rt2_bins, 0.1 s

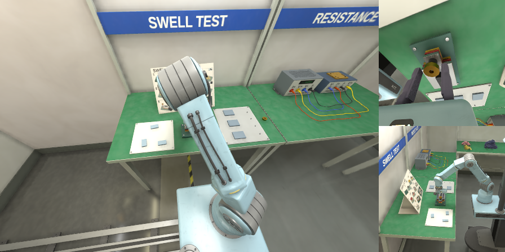R 532 118 78, 1 0 -100, 100 -8 1, 40. Base. Head -8 50. Camera 16 174 635, 64 -9 -76, -13 -99 0

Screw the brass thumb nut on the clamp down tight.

0 127 131 128 128 128 170 113 128 128 128 128 128
